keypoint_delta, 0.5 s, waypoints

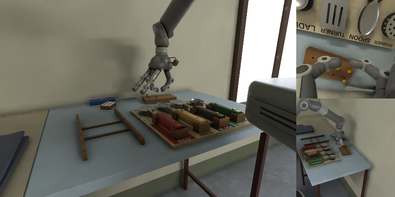R 53 174 796, -6 100 -5, -81 -8 -59, 16, tips 0 -21 158, 30 121 160, 0 18 161, -30 125 157. Camera 248, -1 26 97, 100 2 0

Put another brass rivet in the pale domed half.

R486518550496500499503501505t500500500i500505496m500500500r500499500
